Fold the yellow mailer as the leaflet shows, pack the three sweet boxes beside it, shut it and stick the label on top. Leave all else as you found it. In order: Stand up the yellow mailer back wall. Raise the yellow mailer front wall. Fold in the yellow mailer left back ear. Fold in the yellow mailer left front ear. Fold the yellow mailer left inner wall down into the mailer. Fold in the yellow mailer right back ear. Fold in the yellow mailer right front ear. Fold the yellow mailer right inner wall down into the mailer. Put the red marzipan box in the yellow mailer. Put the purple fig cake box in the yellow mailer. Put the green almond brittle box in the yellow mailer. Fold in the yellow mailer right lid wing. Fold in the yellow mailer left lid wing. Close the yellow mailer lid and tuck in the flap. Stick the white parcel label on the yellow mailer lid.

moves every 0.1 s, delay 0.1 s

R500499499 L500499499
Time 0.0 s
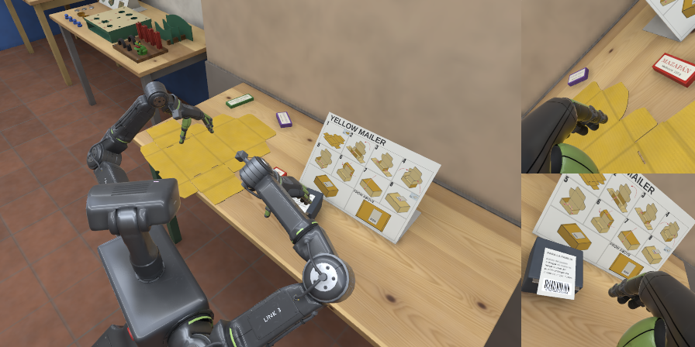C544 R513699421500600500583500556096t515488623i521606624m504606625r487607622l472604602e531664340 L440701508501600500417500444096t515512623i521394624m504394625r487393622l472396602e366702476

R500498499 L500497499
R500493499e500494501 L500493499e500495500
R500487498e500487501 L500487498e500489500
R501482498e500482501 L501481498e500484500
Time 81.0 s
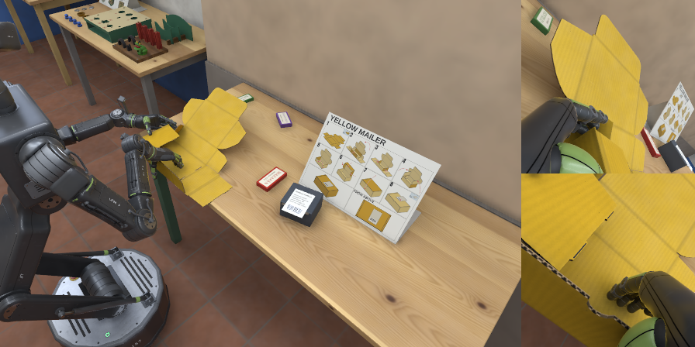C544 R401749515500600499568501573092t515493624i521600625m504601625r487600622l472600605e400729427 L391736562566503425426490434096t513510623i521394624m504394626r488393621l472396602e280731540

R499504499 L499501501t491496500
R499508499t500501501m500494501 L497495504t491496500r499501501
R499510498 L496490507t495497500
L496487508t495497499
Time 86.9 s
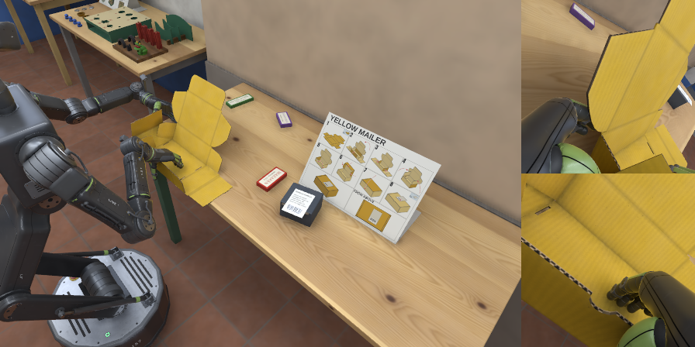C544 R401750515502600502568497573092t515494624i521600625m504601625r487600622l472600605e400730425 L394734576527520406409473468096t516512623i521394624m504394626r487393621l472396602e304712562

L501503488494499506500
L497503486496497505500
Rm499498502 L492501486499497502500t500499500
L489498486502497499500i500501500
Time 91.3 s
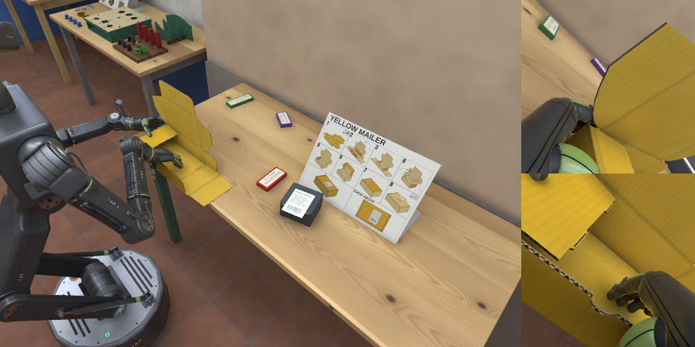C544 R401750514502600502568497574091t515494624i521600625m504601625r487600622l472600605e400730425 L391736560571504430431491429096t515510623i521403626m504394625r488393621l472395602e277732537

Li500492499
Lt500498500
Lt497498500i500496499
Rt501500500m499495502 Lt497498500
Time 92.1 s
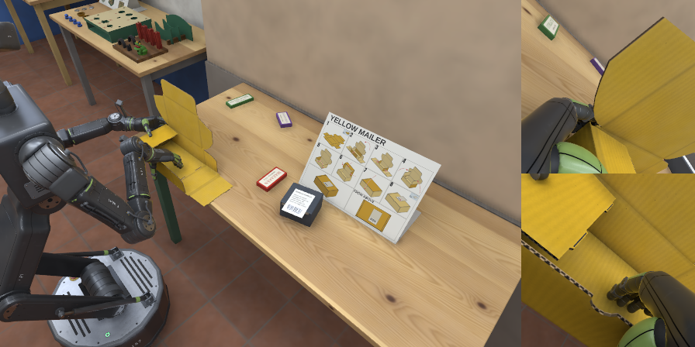C544 R401749514501600500568499574092t515494624i521600625m504601626r487600622l472600605e400729426 L391737560571504430431491429096t518510622i521394624m504394625r488393621l472395602e277732537

R499459501506497509500t500499500m500501500
R497455505511495511500m501504499
R493457509513494512500m501505498 Li501500500
R487466516513494512500l500501499e501498510
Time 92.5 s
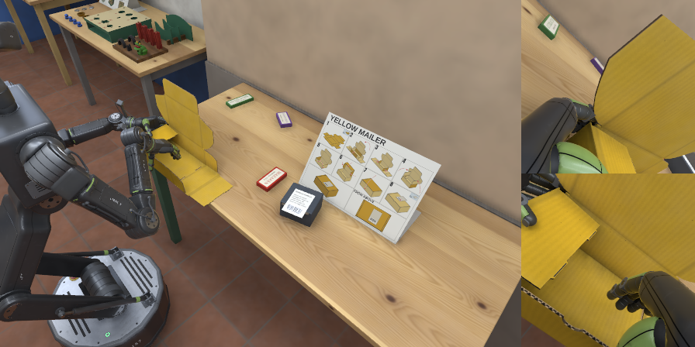C544 R399733516488599511563499577093t515493624i521601625m504599626r487601622l472600605e403728429 L391737560571504430431491429096t518510622i521394624m504394625r488393621l472395602e277732537

R480479525513494511500
R474490531514495511500
R471498533514495512500
R477504526511495509500e489505501
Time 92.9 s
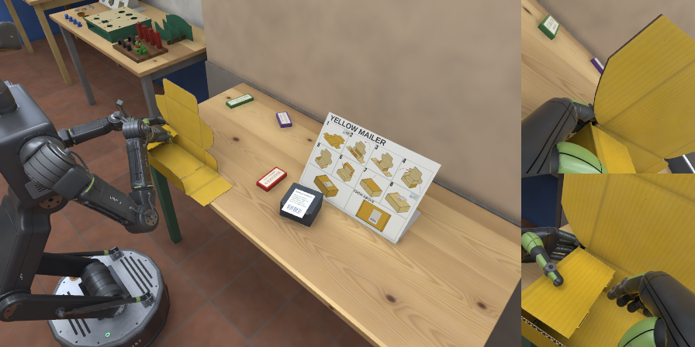C544 R391724526472592526557495582094t515493624i521601625m504601625r487601622l473597606e400729433 L391737561571504430431491429096t518510622i522394624m504394625r488393621l472395602e277732537

R491511510506498504500e498503492 Li500501500
R502515498502500501500e499503486 Li500502500
R505518495 Li500502500
R505520497 Li499503501
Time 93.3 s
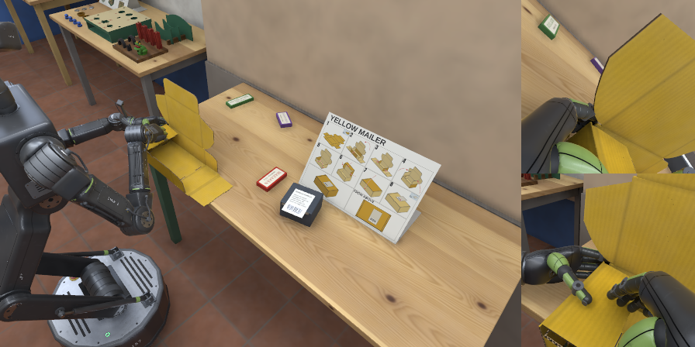C544 R385728533463587533554491583094t515493624i521601625m504601625r487601622l473597606e397731431 L391737560571504430431491429096t518510622i521395624m504394625r488393621l472395602e277732537

R504526502 Li499504501
R501530505498500499500 Lt499498501i499505502
R495529507495500496500 Lt500499500i500506502
R488525509493500494500m498500501 Lt494498500i500507502
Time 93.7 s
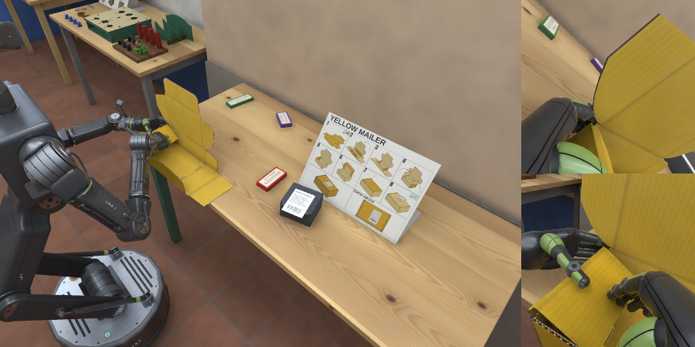C544 R387738534464587534554490583094t515493624i521601625m505601625r487601622l473597606e394732427 L391737560571504430431491429096t519509623i520398625m504394625r488393621l472395602e278732537

R483520511493500493500e495500518
R486511508495500495500m500500501e502497514 L498499501498501502500i500504501
R497498501499500499500i500498501m501500500e509495504 L494497503494503506500
R503492497501499502500i501498501e510496497 L493496504492507507500t498500500
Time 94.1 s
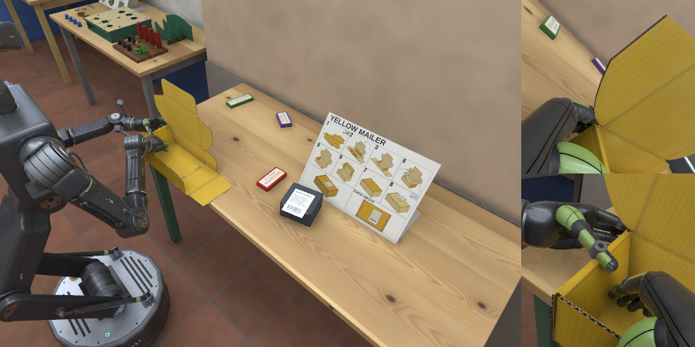C544 R382746537471592526554493584095t515492624i520602625m504601626r487601622l473597606e394732433 L391737561571504430430487429094t515508623i521403626m504394625r488393621l472395602e276731539

R504493498 L494498505495512503500t500501500i500502500
R501497499501500501500t500501500 L495499505497515499500t502504500i500501500
R500499499 L496499505498516498500t501504500
Ri501500500 L496499505501515498500t501500501i500505501m500504500r500504500l501503502
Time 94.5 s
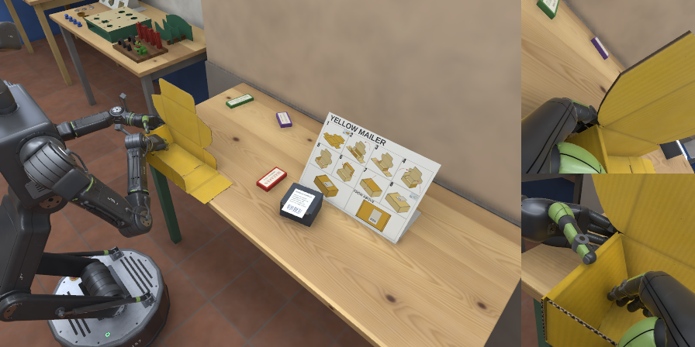C544 R383744537470591527554493584093t515492624i520600626m504601625r487601622l473597606e395732432 L388736563559500419421480442095t514509623i521403626m504394625r488393621l472395602e279728545

Ri501501500 L498500505506512499500t499498501
L500501504510509499500t500498501
L501501503511508499500i500504501r500501500
L502502502511504498500
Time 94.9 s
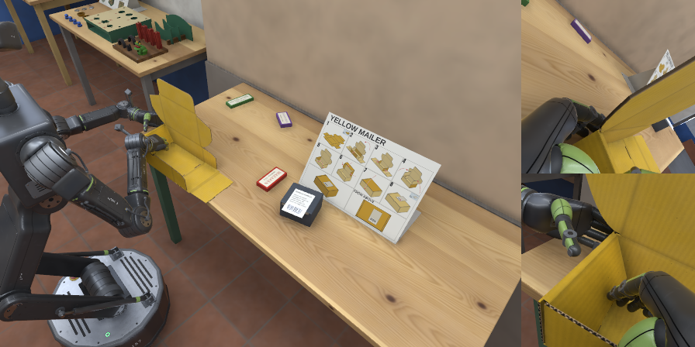C544 R383744537470591528554493584093t515493624i521601626m504601625r487601622l473597606e395732432 L387736565543505410411485456092t515509624i521405627m504398625r488397621l472398604e287725551

R500499499t499501501 L503504499511497494500
R498500500499499499500i501501499 L503504496509492492500i499501500
R493503503497499498500 L503502494505490495500i500497500
R491504504497500497500t499500500i501500499 L503500495501492498500i500496499
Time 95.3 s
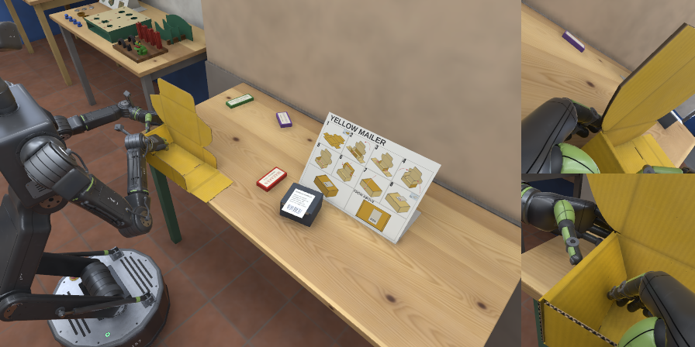C544 R382745537471592526554493584093t515493624i521601626m504601625r487601622l473597606e394732433 L388739566548517414412499452091t515509624i521408627m504398625r488397621l473399604e286727548

Ri501502498 L502499497500496499500i500493499
Rt500503501i500504499r500496500l499501500 Lt499498501i500494499
Rt501507502i500502500m500498500 Lt499497501
Rt501512502i500499500m500497500 Lt499496501i500496499
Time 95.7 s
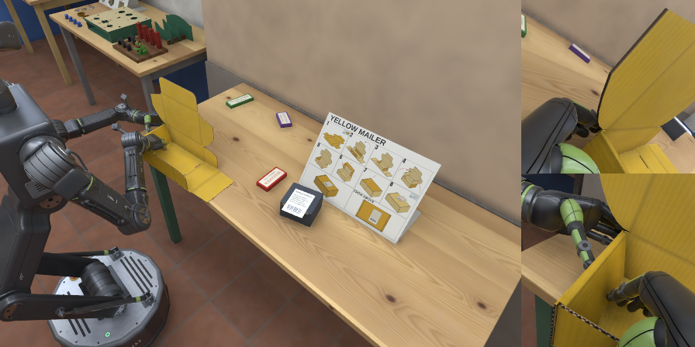C544 R380745538473593525554493584092t514493624i521599626m504601625r487601622l473597606e394732435 L388739565552516416415501447096t516511623i521402627m504398625r488397621l473399604e285728547

R498500501t501513502i500496501m500496500 L501499497500499500500
R494500503498499499500t501508501m500498500 L502499496500497500500t499496501
R491500504498499498500t500502500r500498500l500498501 L502499496500496500500t499496501
R489501506t500497499i502499500 L502500496499496500500
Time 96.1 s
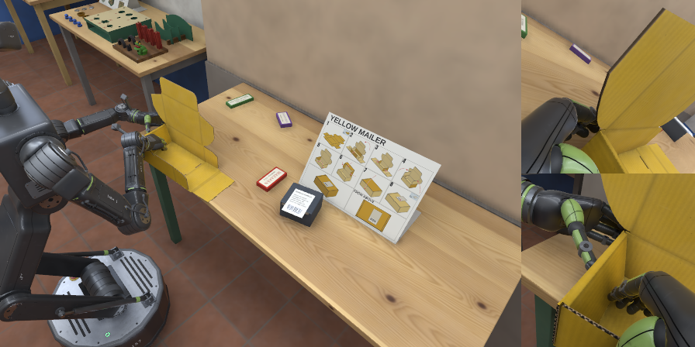C544 R380745538474593524554493584079t515505627i518600626m504598625r487598622l472598606e393732436 L389739565553517417416501446096t515511623i521398625m504398625r488397621l473399604e285728546

R487501507t500495499 L503500495499496500500t500494502
R485501508t500495499i506501500r500499500 L504500493500496499500t500493502
R485501509499497502500t500493499m501503500r500506500l500505498 L504500492500496499500t501491503
R485501509t500491499i506504500m501505500 L505501491499495500500t502488504
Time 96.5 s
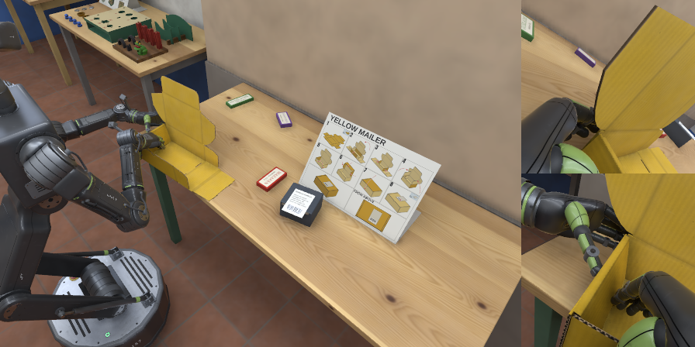C544 R378745540477594525556492583081t515501626i513598625m503597625r487596622l472596607e391732439 L389739566557517419418501443096t513514622i521398626m504398625r488397621l473399604e284728545

R485501509i507505500 L506501490499494500500t502487504
R488501507i508505499 Lt503485505
Ri508504500m502502500 Lt503485504
Ri510506499 Lt504484504
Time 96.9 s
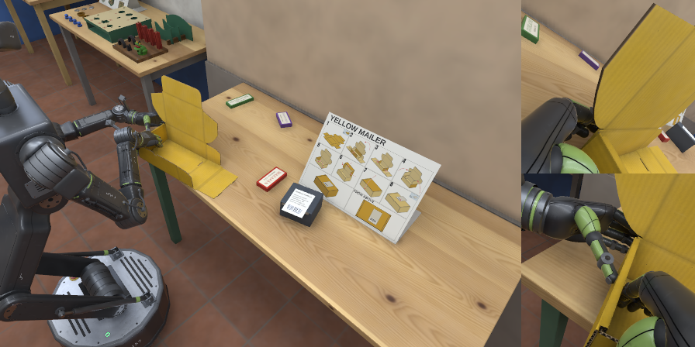C544 R375745543476594524556493582092t515493624i513600625m502600625r487602622l472599605e389732441 L389739566559516421420500440096t513513622i521398626m504398625r488397621l473399604e282729544

R500499499500500500500i511507499 L500499499500500500500
R500499499i512505499
Ri511504499 Lt503490503
Ri512502499 Lt503490503
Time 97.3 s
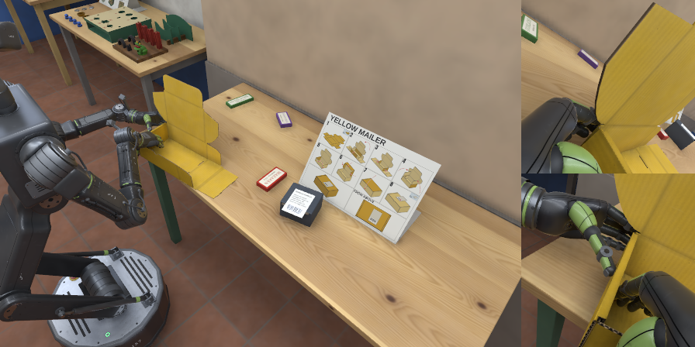C544 R376746542477594524558494581096t515492624i518605624m504601626r487602622l472599605e389732441 L388739567558517420419500441093t515506624i521398626m504398625r488397621l473399604e282728545

Lt502490502
R494498502i512502499 L504499494t502493501
R487500505502494501500 L507499489500495499500t502494500
R481503508503491501500i511502498 L509499486499492498500t502493501
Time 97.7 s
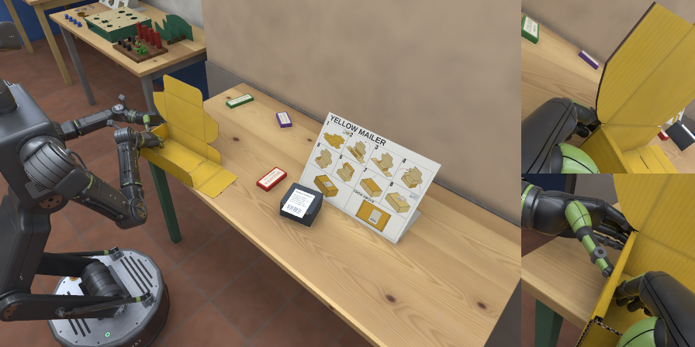C544 R377746542477595524559494581095t515492624i521604625m504601626r487602622l472600605e389732441 L388739566558517420419500441094t515507624i521398626m504398625r488397621l473399604e282728545

R482505507i513505497 L509498485
R486507504i516507497 Lt506488503
R491506501500493503500i518508497 L509501488500501500500t508487504
R494504499i519506497 L508502490500505501500t510487504
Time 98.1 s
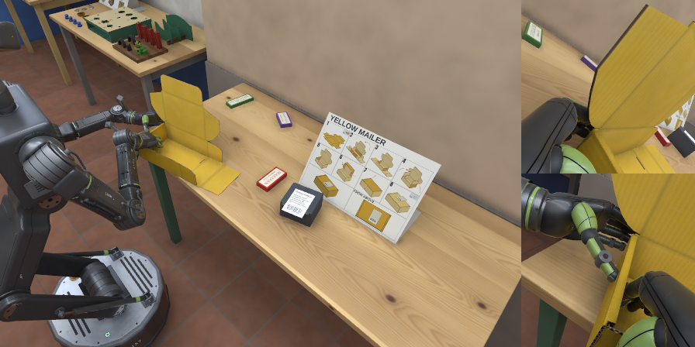C544 R375747543478594526557491582095t515492624i515603624m503602625r487602622l472600605e388733440 L388738566561516423422501438096t510512622i521398626m504398625r488397621l473399604e281729543

R497502498499493502500i519507496 L506500493499507504500t511487504
R499500497i518507496 L503497495499508508500t510486504
R498499498i517506496 L502495496497504509500t510486504
R498499498i513505496 L502493495495500510500t510487503
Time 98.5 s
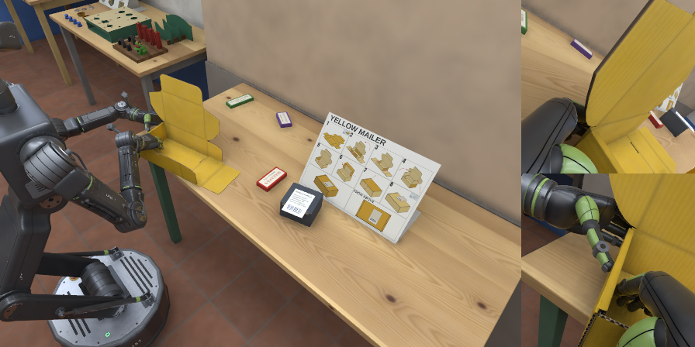C544 R376747541476594525555492583096t515492624i525608623m504602626r487602622l472600605e389733438 L388738565549519415414496450096t513509624i521397625m504398625r488397621l473399604e285726549

L502492494494499510500t511488503
Ri508503497 L501492494495498510500t512493502i500497499m500496500r500496500l499497498
Ri506500498 L501491491497494511500t513495502m500496500
Ri505499498 L501490488500490511500t513496501i500497499m500496500
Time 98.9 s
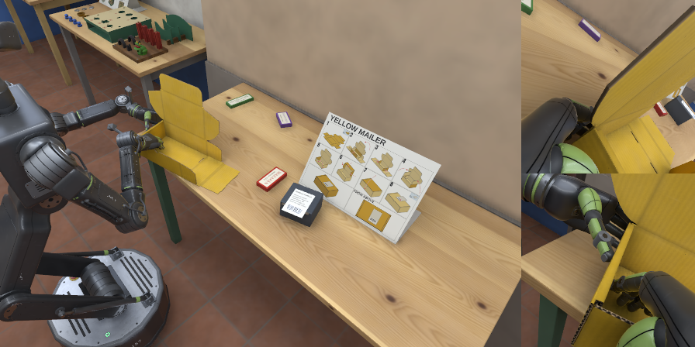C544 R377747541476594525554492584096t515492624i529611622m504602626r487602622l472600605e390733437 L388736565545520413415481451095t512507624i521396625m504396625r488396622l472398604e283723553

Ri505502498 L504492487504488508500t515497502i500499500m500499500
Ri503500498 L507495487507489505500t517497502l501501501
Ri503499499 L507496489505492502500t519496502m500501500
Ri504498500 L506500490t521496502l500500501
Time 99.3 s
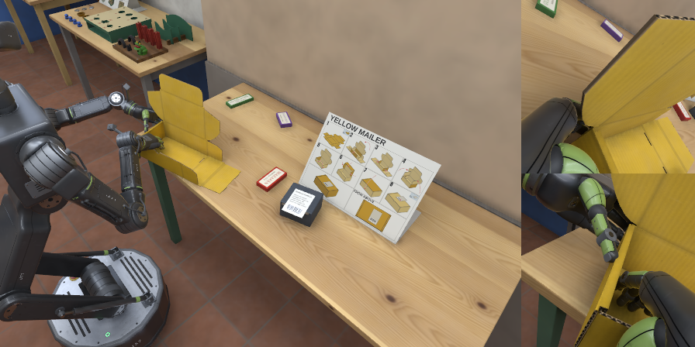C544 R377747540476594526554491584096t515491624i525610621m504602625r487602622l472600605e391733436 L388734564553533422425476439096t508510623i521394624m504393625r488393621l472396602e275719556

Rt501502501i504497502 L505508491t522496502
Ri503495503 L505514491t522496502
Ri504496502 L505518491t520495501
Ri505496502 L505517491l500498499
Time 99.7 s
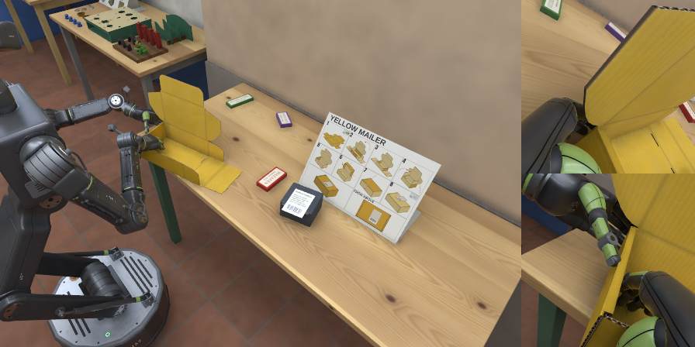C544 R377747540476594526554491584096t515491624i521608622m504602625r487602622l472600605e390733436 L388738564554533422425476438096t516513623i521394624m504393625r488393621l472397603e276720555

Rt501502500i507495502 L505511492t512492502
Ri507494503 L505505492t507490503
Ri508493503 Lt506488503
Ri508493503 L504501492t503486504
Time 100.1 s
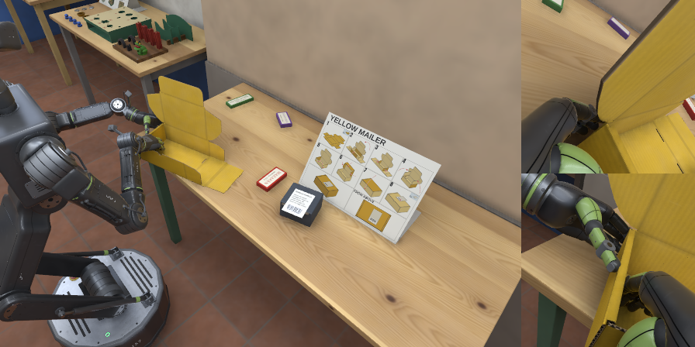C544 R377747540476594525554491584095t515493624i519604624m504602625r487602622l472600605e390733436 L388742563554532422425475438096t527518621i521394624m504393625r488393621l472396602e277722553

Ri509494502 Lt502485504
Ri509494502 Lt500484505
Ri509494502 L504502494t498483505
Rt500501501i510493502 L501507496t497482505
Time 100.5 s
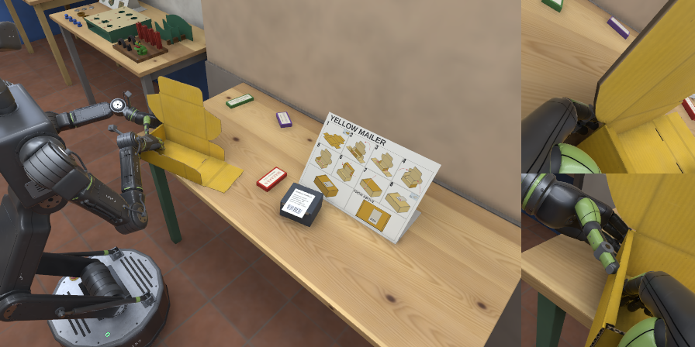C544 R377748540476594525554491583094t515493624i519603625m504602625r487602622l472600605e390733436 L388742563554532422425475438096t525518621i521394624m504393625r488393621l472395602e276722553

L499511498t496481505
L500509498t494481505
R493497502i509492502 Lt492481505
Rt501502501i509492502 Lt490480505l498500500
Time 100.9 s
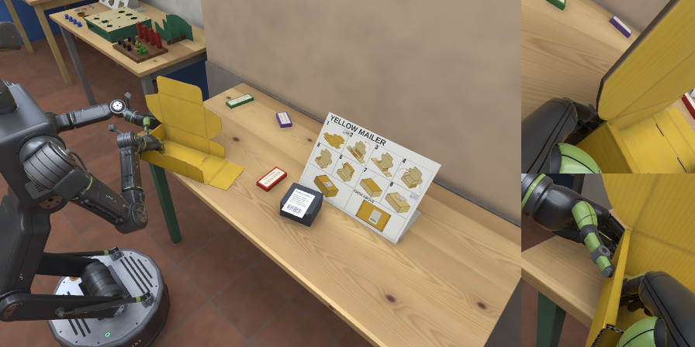C544 R377748540476594525554492584095t515492624i521603625m504602625r487602622l472600605e390733437 L387744563554532422425475438096t525516622i521394624m504393625r488393621l474396602e276722552

Lt488480505
Ri509491502 L502504497t490480504l497500500
Lt492481504l497501501
Rt500502500i507490502 Ll497502501
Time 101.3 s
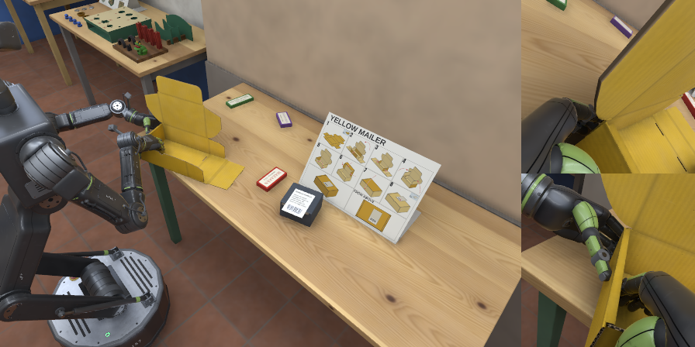C544 R377748540476594524554492584094t516493625i523603625m504602625r487602622l472600605e390733437 L387744564554532422426475438096t513512622i521394624m504393625r488393621l474396602e276722552

Lt498482504l496502501
Rt499500500i506491502 Lt499482504l495500500
Rt499500500i504491502m500498500r500498500l500498501 Ll495499500
R497496497t499499500i500493501m500495500r500496500 L499500500t501483503l494498499
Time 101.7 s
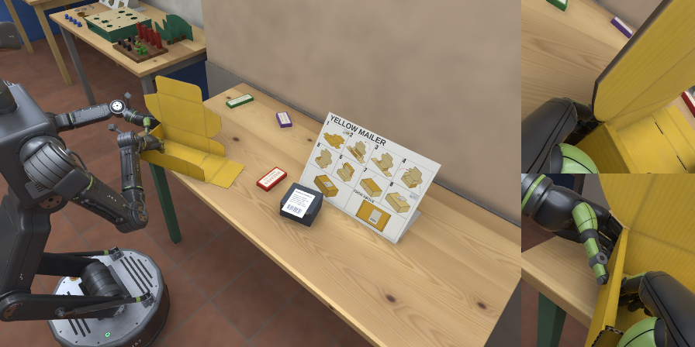C544 R377748541476594524554493584092t516494625i523602625m504602625r487602622l472600605e390733437 L387744564554533423426475438096t511512623i521394624m504393625r488393621l474397602e276722552

R501494494i499494500r500496500l500496502 L495494505t502483503
R509493490499496498500i499495500m500495500r500496500l500496502 L488491510t504487503l494500500
R516493487496495495500t500499500i499496500m500495500r500496500l500496502 L481491513t504495501l496497498
R519493485495495494500i499495500m500495500r500496500l500496502 L476492514t503509499l502500501
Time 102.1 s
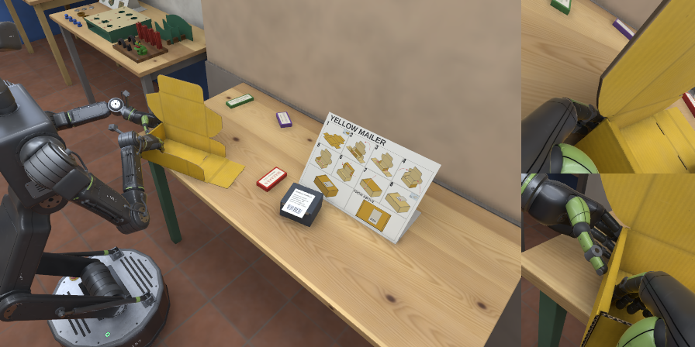C544 R380746538477595522551493586087t515493625i521596625m504596625r488597622l472595607e395731435 L383742567555533423427475437088t513496626i521394624m504393625r488393621l468395602e271720553

R519493485495495493500i500495500m500495500r500496500l500496502 L475493513t501514497l504500500
R520494486494495493500t500499500i500496500m500495500r500496500l500495501 L470493514t501514497l504501501e479489504
R520494486494495493500i500496500m500495500r500495500l500495501 L463493517l502501501
R520493486495496493500i500495500m500495500r500495500l500495500 L459494518499501500500
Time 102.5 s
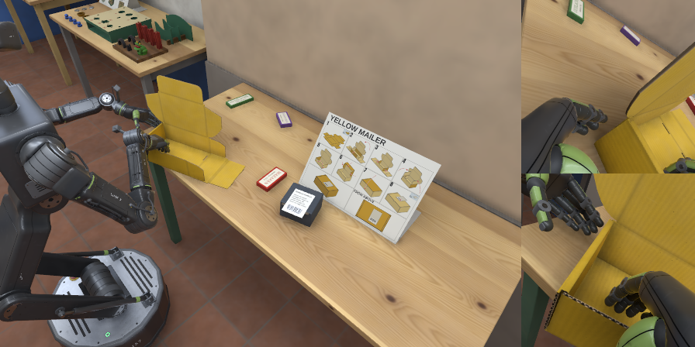C544 R389744531485598512544495590083t515492624i521590625m504589625r488592622l472588609e402727434 L371739574556533424427475436096t515510624i521394624m504393625r488393621l471395602e261716555

R522492484495496492500m500495500r500495500l500495500 L459494517
R524492483494495493500i500495500m500495500r500495500l500496500e520486493 L471493511505499498500
R524492483494496493500i500495500m500495500r500495500l500495500e520485493 L487491503511496495500
R517495488496497495500i500495500m500495500r500495500l500495500 L496490498514495493500
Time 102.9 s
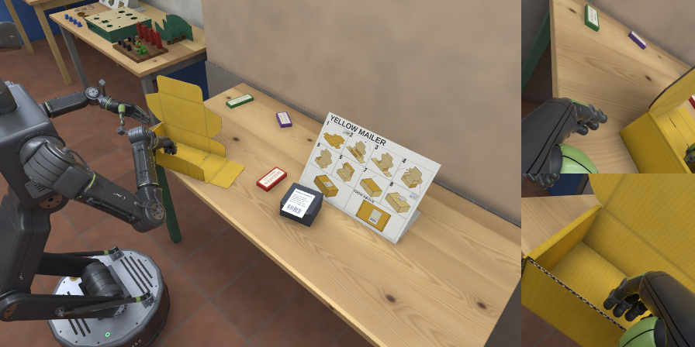C544 R397741525495600504538498593078t515492624i521585625m504584625r488586622l472583609e408723431 L357737580556534425427478435096t515512623i521394624m504393625r488393621l472396602e254712553

R506498495i500495500m500495500r500495500 L497490497515495492500
Ri500495500m500495500r500495500l500495500 L497490497515495492500
Ri500495500m500495500r500495500l500495500 L497490497515495492500
R500499499i500495500m500495500r500495500l500495500 L497490497516495493500
